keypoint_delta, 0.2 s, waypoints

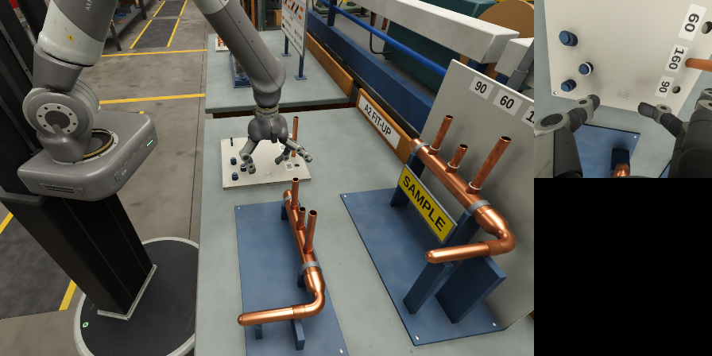R -3 542 686, 0 100 0, 95 0 31, 62, tips 0 -52 176, 30 123 158, 0 34 161, -30 124 157. Camera 587, -1 66 75, 100 1 0

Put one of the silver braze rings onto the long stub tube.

R500513500513501504488500496t500512488i500501499m500498499r500500500
